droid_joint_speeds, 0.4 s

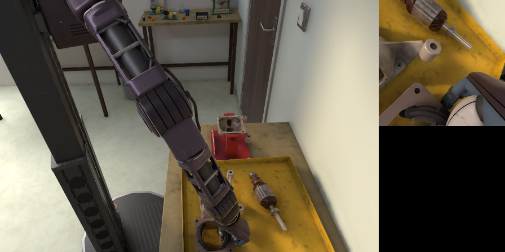R joints 26 59 -99 50 -18 5 127, 267 -486 45, -32 8 -94, 91 -24 -33, 16, tips 14 24 103, 16 53 105, 7 53 105, -8 36 46, -19 35 42. Torso joints 901. Base. Camera 53 -822 767, 26 74 -62, 93 -36 -4

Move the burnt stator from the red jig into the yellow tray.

[-0.08, -0.02, 0.13, -0.05, 0.00, 0.02, -0.07, 0.71, -0.004, -0.071, 0.025, -0.005, 0.057, 0.018, 0.007, 0.050, 0.019, 0.000, 0.000, 0.000, 0.000, 0.000, 0.000, 0.000, 0.000, 0.000, 0.000]
